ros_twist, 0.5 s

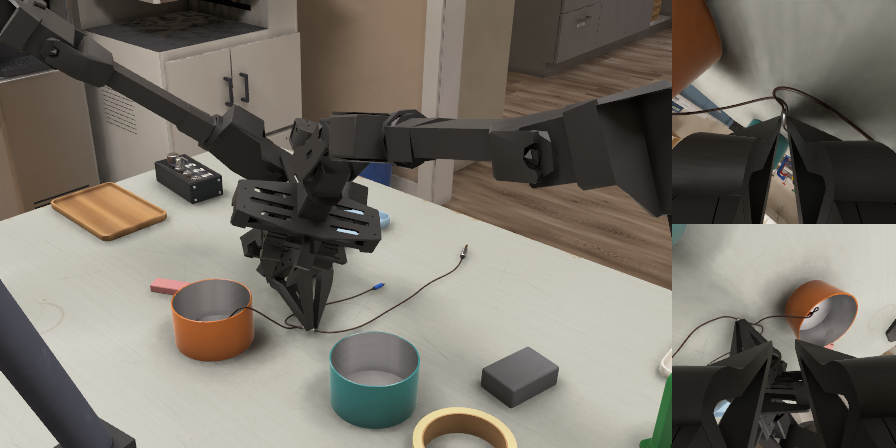R 290 50 95, 7 47 -88, -67 67 31, 20. L 331 40 16, -50 -63 -59, 85 -20 -50, 5. Camera -248 -401 512, 73 51 -45, 57 -82 0

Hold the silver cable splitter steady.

right_twist: {linear: {x: 0.085, y: -0.171, z: 0.008}, angular: {x: 0.13, y: 0.25, z: -0.39}}
right_gripper: {position: 0.020}
left_twist: {linear: {x: -0.028, y: -0.009, z: 0.001}, angular: {x: 0.37, y: -0.64, z: -0.11}}
left_gripper: {position: 0.003}
